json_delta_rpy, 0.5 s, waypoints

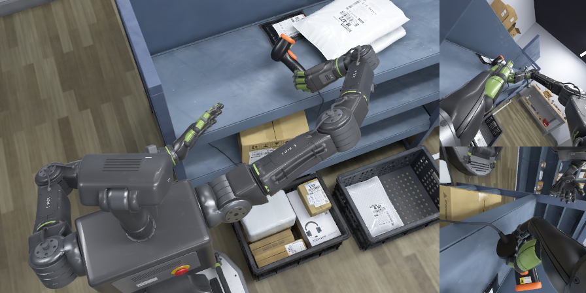R 390 -615 1014, 75 12 -65, -33 92 -21, 29, tips 12 23 124, 20 65 126, 4 68 125, -13 65 122, -28 63 109. L 226 -272 1115, -48 -88 -4, -87 48 -11, 30, tips 56 -104 74, 27 -144 97, 4 -153 102, -18 -145 97, -40 -123 85. Camera -346 -106 2211, 45 -12 -89, -35 -94 -5

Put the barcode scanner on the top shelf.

{"right": {"position": {"x": -0.5, "y": 1.2, "z": -7.6}, "rotation": {"roll": -5.7, "pitch": 3.1, "yaw": 2.1}, "grip": 0.14, "thumb": {"thumb_x": 2.4, "thumb_y": 40.1, "thumb_z": -16.0}, "index": {"index_x": 0.8, "index_y": -21.0, "index_z": -7.5}, "middle": {"middle_x": 1.2, "middle_y": -14.0, "middle_z": -5.7}, "ring": {"ring_x": 0.1, "ring_y": -4.0, "ring_z": -1.6}, "little": {"little_x": 0.1, "little_y": 0.8, "little_z": 0.0}}, "left": {"position": {"x": -0.2, "y": 0.1, "z": 0.1}, "rotation": {"roll": 0.0, "pitch": -0.1, "yaw": 0.0}, "thumb": {"thumb_x": 0.1, "thumb_y": 0.1, "thumb_z": 0.0}, "index": {"index_x": -0.1, "index_y": 0.7, "index_z": 0.7}, "middle": {"middle_x": 0.1, "middle_y": 0.9, "middle_z": 0.7}, "ring": {"ring_x": 0.2, "ring_y": 0.6, "ring_z": 0.5}, "little": {"little_x": 0.4, "little_y": 0.1, "little_z": 0.4}}}
